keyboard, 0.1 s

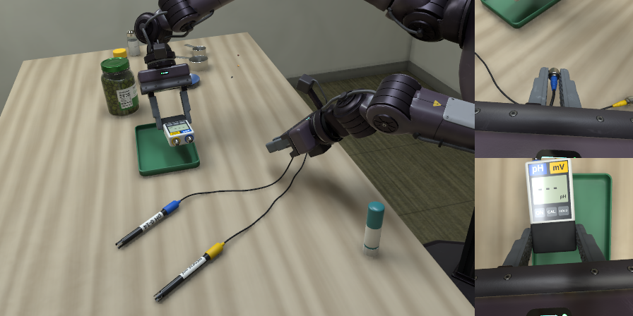R -170 500 940, 16 86 -48, -95 0 -31, 54. L 51 501 824, -64 57 52, 63 0 78, 14. Camera 565, -3 54 84, 100 5 0

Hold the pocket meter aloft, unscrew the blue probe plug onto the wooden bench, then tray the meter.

R> a8 f1 w7 i1 e3 x10 L> d1 f8 w5 k1 q1 l1 x14
